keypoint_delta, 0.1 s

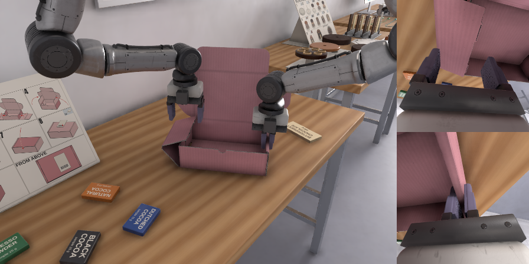R 195 484 783, -1 100 -2, 98 1 -19, 9. L -42 419 837, -1 100 0, 98 1 -19, 75. Base. Camera 1351, -1 49 87, 100 1 0

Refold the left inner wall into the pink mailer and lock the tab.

R502505503509500497491500500 L500500501 B500500500
